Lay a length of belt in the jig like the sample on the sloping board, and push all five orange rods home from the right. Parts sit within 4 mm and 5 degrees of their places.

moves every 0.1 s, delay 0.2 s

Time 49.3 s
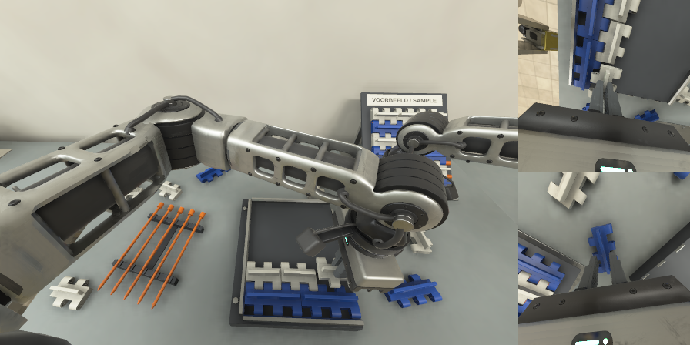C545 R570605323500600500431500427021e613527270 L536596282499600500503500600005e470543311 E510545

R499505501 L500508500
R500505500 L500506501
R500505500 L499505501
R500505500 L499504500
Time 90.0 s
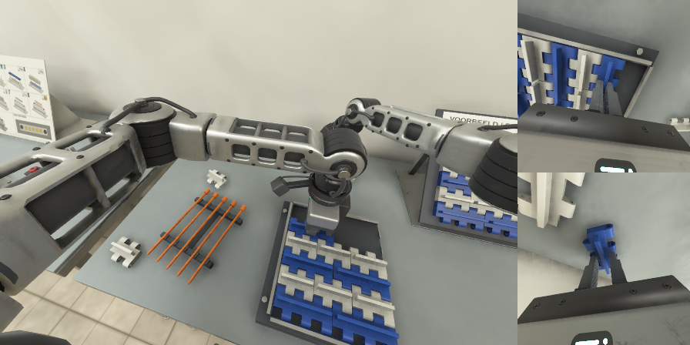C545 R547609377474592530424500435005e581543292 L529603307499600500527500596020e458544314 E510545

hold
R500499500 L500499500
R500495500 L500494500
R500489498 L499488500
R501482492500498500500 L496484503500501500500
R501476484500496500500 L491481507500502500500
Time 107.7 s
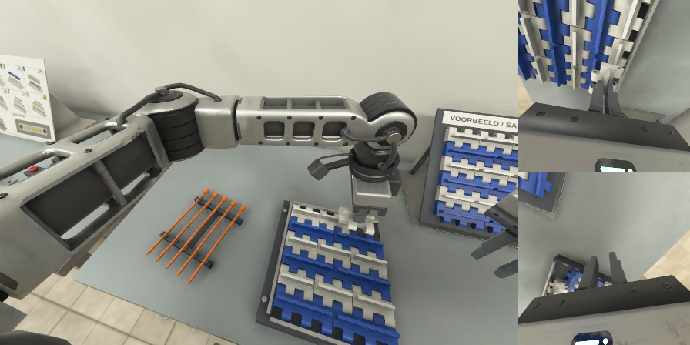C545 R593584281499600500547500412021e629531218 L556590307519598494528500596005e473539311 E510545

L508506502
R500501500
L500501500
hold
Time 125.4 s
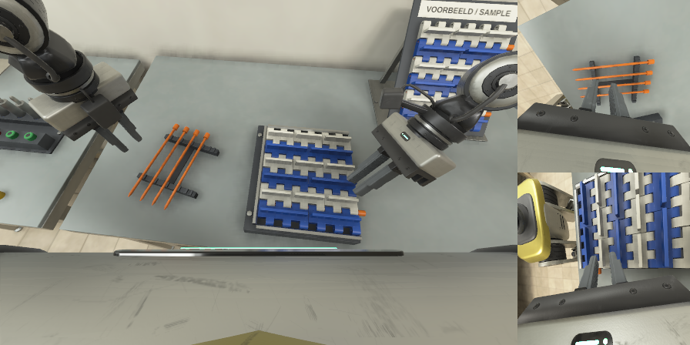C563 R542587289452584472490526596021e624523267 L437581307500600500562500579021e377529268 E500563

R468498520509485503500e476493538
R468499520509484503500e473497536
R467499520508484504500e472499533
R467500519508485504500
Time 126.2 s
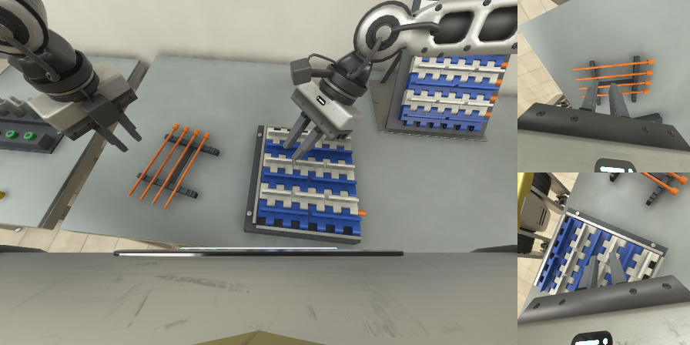C563 R512586307458586472444499583021e599521298 L437581307500600500562500579021e377529268 E500563

R466503519507485507500
R465505519506485507500
R465506519506485507500
R465507519506484507500
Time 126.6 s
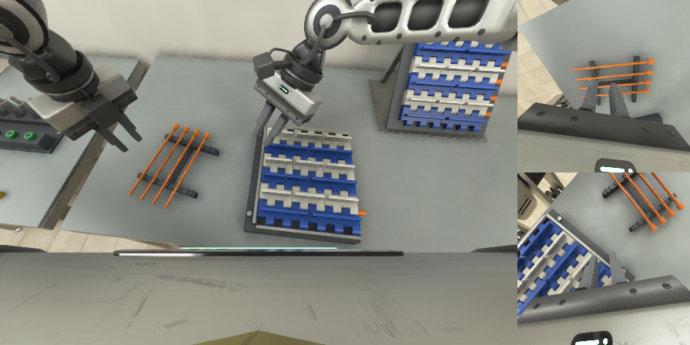C563 R497587316457585471426485566021e584526306 L437581307500600500562500579021e377529268 E500563

R464509519505484508500
R464511518505485508500
R464514517504486508500
R469516515503489506500
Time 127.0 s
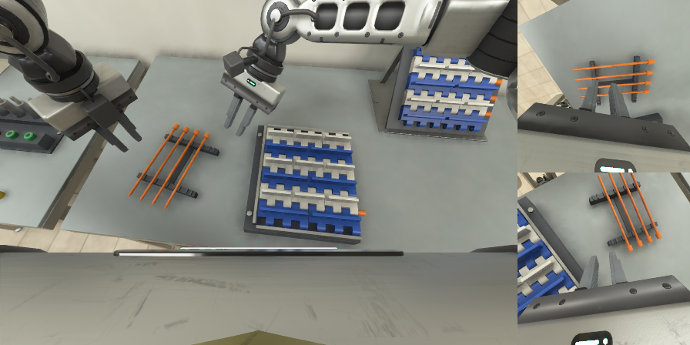C563 R481591324455583467415471545021e567534310 L437581307500600500562500579021e377529268 E500563

R478517511502493504500
R488514507502497502500
R495508503501499501500
R498504501
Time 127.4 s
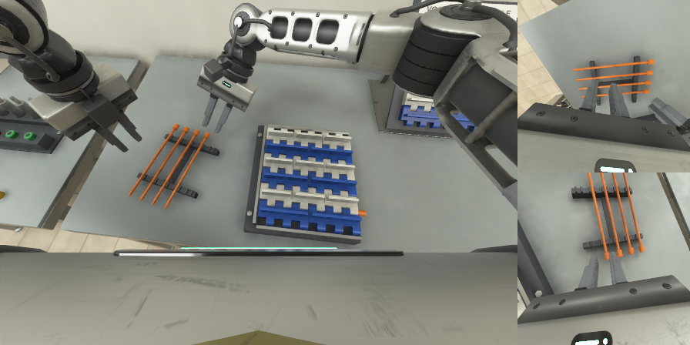C563 R469597329453580463412463531021e553540310 L437581307500600500562500579021e377529268 E500563

hold
hold
hold
R499505501
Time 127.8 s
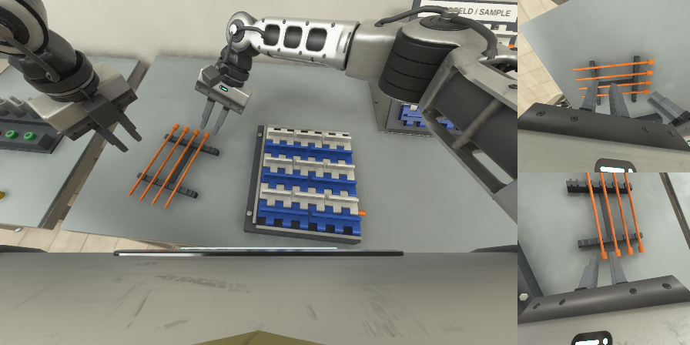C563 R468599330453580463412463530021e552541310 L437581307500600500562500579021e377529268 E500563

R497510501501501500500
R496511500
R497509501
R497507501
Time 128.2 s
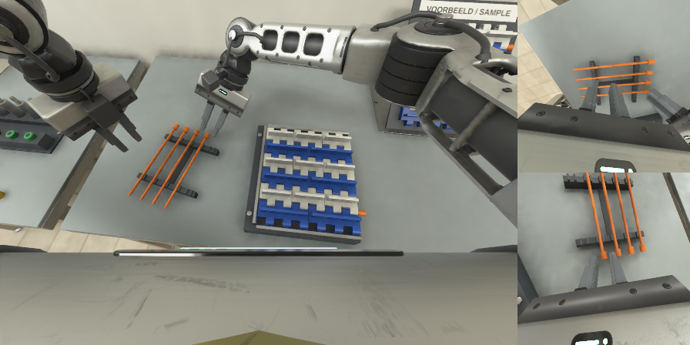C563 R467602330453581464412462530021e551542310 L437581307500600500562500579021e377529268 E500563

R497505501
R499503501
R500501500
hold
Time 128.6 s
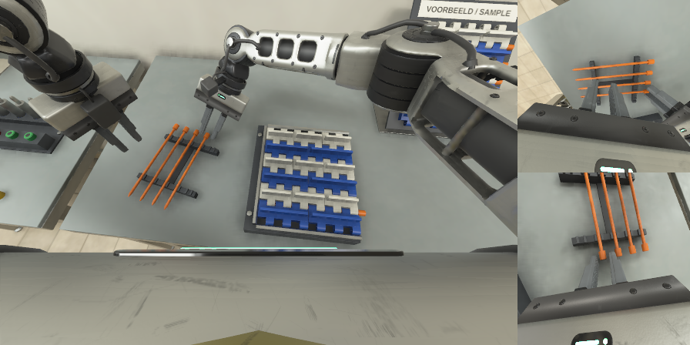C563 R466605330453580464412462530021e549544309 L437581307500600500562500579021e377529268 E500563

hold
R500500500500500500488
hold
hold
hold
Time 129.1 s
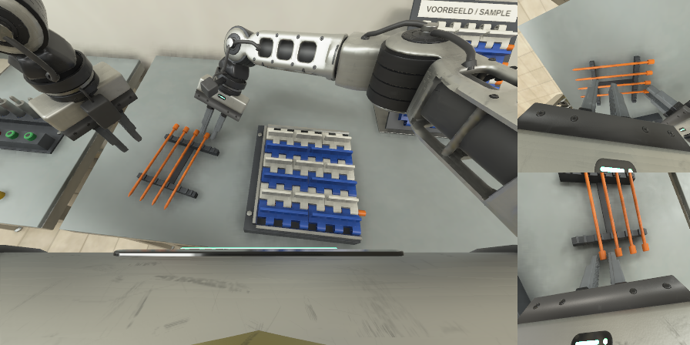C563 R466605330453581464412462530011e549544309 L437581307500600500562500579021e377529268 E500563

R500496500500500500497
R500490500
R507482498500502499500
R518475494499505498500
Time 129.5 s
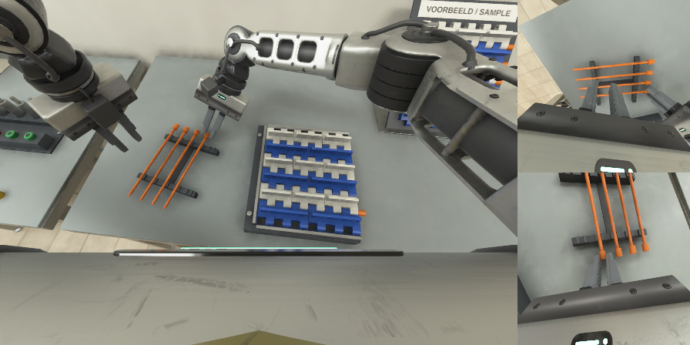C563 R466603330453581464412462530011e550543310 L437581307500600500562500579021e377529268 E500563

R530473490498508497500
R541477486498511496500
R547482483497513495500
R549486482496513495500
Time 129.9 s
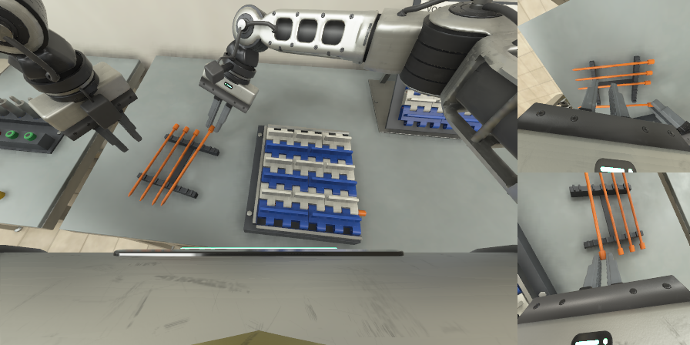C563 R476593327453582467414466539011e567534310 L437581307500600500562500579021e377529268 E500563

R550490482496513495500
R551492482496514495500
R552493482496514495500e547484474 Le500501500
R551495482495513495500
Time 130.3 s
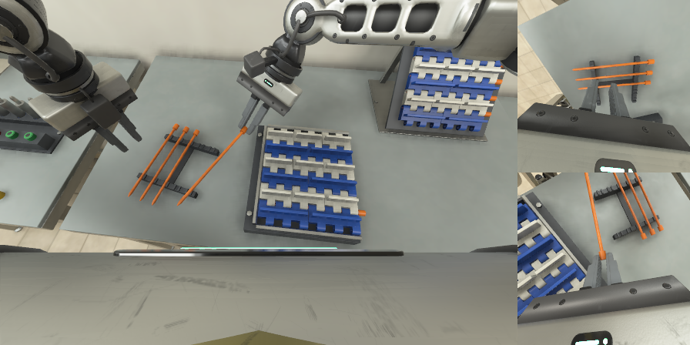C563 R498587320452584474422474558011e591527303 L437581307500600500562500579021e377529268 E500563

R551496482495513495500
R552497482495514495500
R552498482495514496500
R552499482495514496500
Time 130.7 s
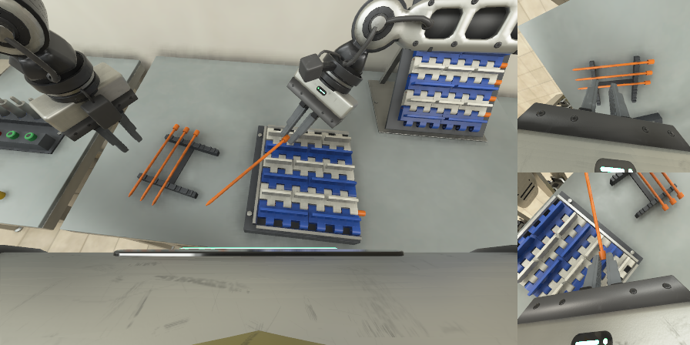C563 R520585312453586478435483574011e611523287 L437581307500600500562500579021e377530268 E500563

R551500482494514497500
R551501481494514497500
R552502481494513497500
R551502482494513497500
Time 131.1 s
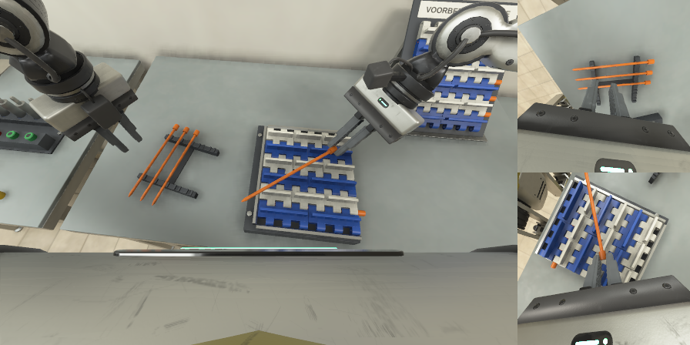C563 R543584304453586482453492588011e625524265 L437581307500600500562500579021e377530268 E500563

R551503482494514497500
R552504482494514498500
R552505482494514498500
R551507482493514498500e497508457
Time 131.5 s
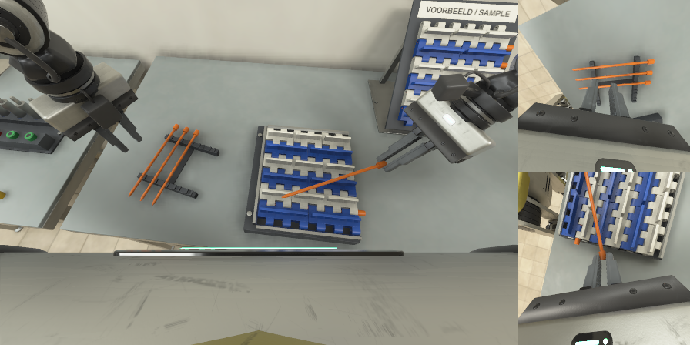C563 R566585295453587485473502596011e630527240 L437581307500600500562500579021e377530268 E500563

R550509482493513499500
R550511482494513499500
R548514483494513499500
R544518485495512500500
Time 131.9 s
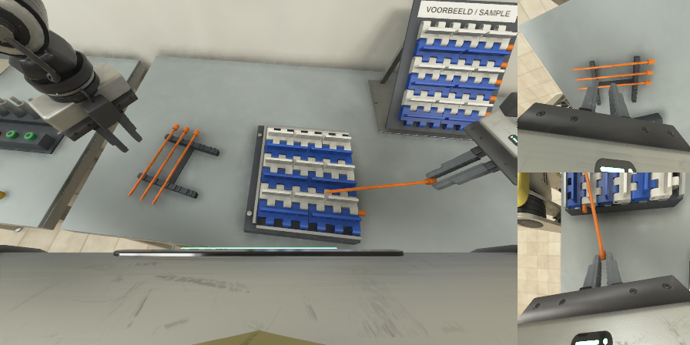C563 R588588287451586487493511599011e629530223 L437581307500600500562500579021e377530268 E500563

R534521488496509500500
R520522493497505499500e500501500
R508519497499502499500e500503502 Le499495500
R502511500
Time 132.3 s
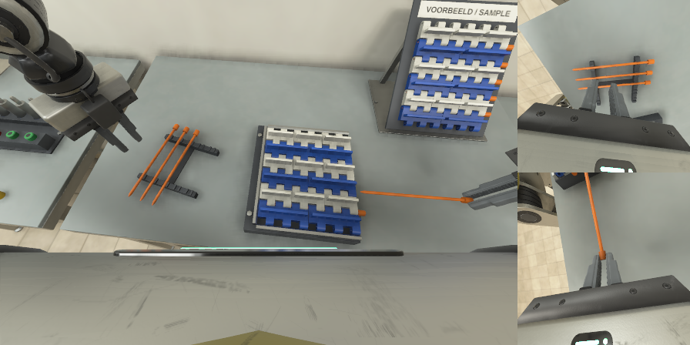C563 R605596281449585489509518598011e628529219 L437581307500600500562500579021e377530268 E500563

R500504501
R500501500
hold
hold
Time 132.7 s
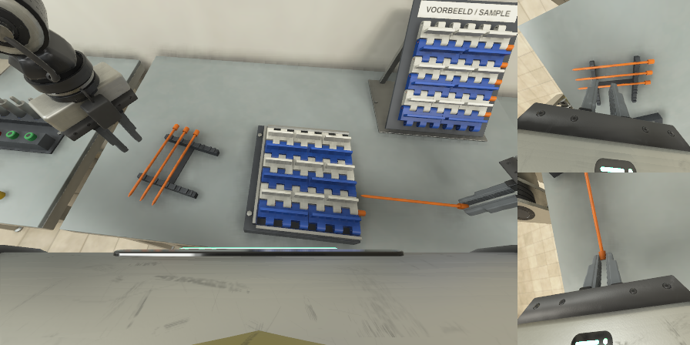C563 R606601281449585489511519598011e628530219 L437581307500600500562500579021e377528268 E500563

R498499501
R496499501499500500500
R494499501
R492499501
R491500501
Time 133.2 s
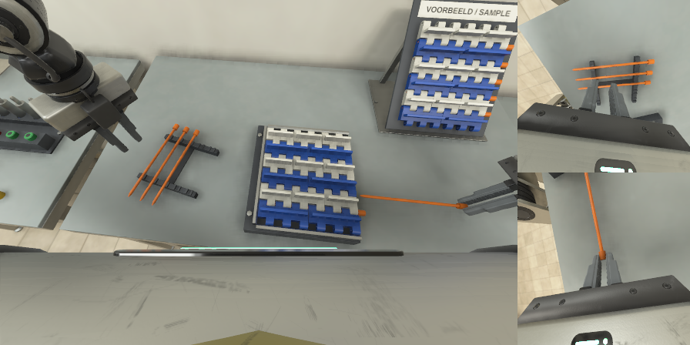C563 R605600281449585488510519598011e628530220 L437581307500600500562500579021e377528268 E500563

R490500502
R488500502
R485500501
R481500502
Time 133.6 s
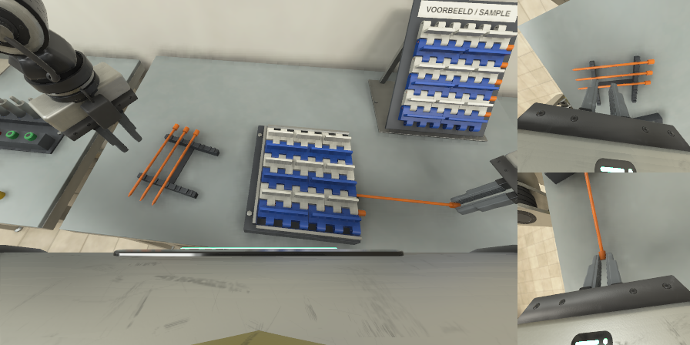C563 R601600282449585488510519598011e628529220 L437581307500600500562500579021e377528268 E500563

R477500503
R469500504
R462500504e502501509
R458500504e502503515
